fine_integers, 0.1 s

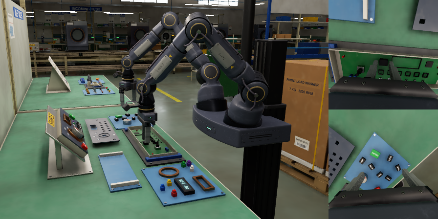R 446 -405 919, 0 0 -100, -70 -71 -1, 110. L 470 52 863, 1 -1 -100, 1 -100 1, 32. Base. Camera 795 1245 1302, -31 -92 -24, -95 32 1
44646,-40465,91904,-29017,11921,-51,10978,47042,5180,86252,31313,143,146,3219,0,0,0

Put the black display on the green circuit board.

44639,-40466,91898,-29016,11922,-53,10978,46990,6642,87092,31317,134,132,7219,-17,-19,0
